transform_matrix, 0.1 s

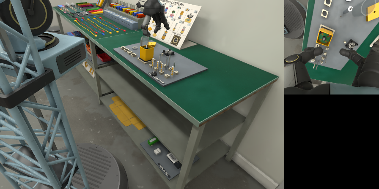R 626 -224 968, 2 -1 -100, 96 -27 2, 49, tips 0 -38 161, 30 124 158, 0 34 161, -30 121 160. Camera -335 -523 1288, 75 27 -60, 36 -93 2
matrix: 0.271 0.962 0.020 0.626 0.963 -0.271 -0.009 -0.224 -0.003 0.022 -1.000 0.968; gripper: 0.049; thumb: 0.000 -0.038 0.161; index: 0.030 0.124 0.158; middle: 0.000 0.034 0.161; ring: -0.030 0.121 0.160

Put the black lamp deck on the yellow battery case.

matrix: -0.052 0.998 0.023 0.665 0.999 0.052 -0.002 -0.252 -0.003 0.023 -1.000 0.950; gripper: 0.037; thumb: 0.000 -0.034 0.159; middle: 0.000 0.029 0.160; ring: -0.030 0.124 0.158
